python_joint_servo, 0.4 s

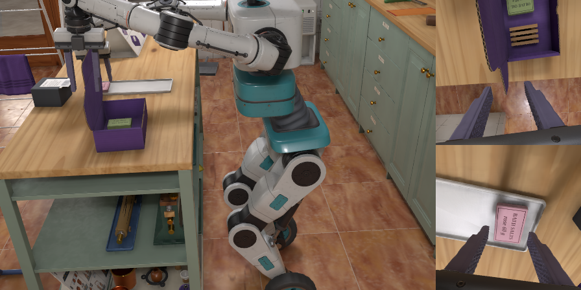R joints 94 11 -115 26 -86 88 -76, 654 -324 53, 0 -34 -94, 100 0 0, 67. L joints 116 26 -102 60 -72 98 -55, 583 216 238, 7 0 -100, -100 -3 -7, 56. Torso joints 283. Base. Camera 254 1517 762, -3 -87 -50, -100 6 -4
right.servo_j([1.642, 0.191, -2.000, 0.446, -1.502, 1.537, -1.334])
right.gripper.move(0.067)
left.servo_j([2.023, 0.457, -1.777, 1.047, -1.262, 1.715, -0.965])
left.gripper.move(0.056)
torso.move(0.283)
base.move(0.000, 0.000, 0.000)

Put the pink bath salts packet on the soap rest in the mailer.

right.servo_j([1.589, 0.181, -2.002, 0.426, -1.511, 1.488, -1.326])
left.servo_j([2.024, 0.458, -1.777, 1.049, -1.262, 1.714, -0.964])
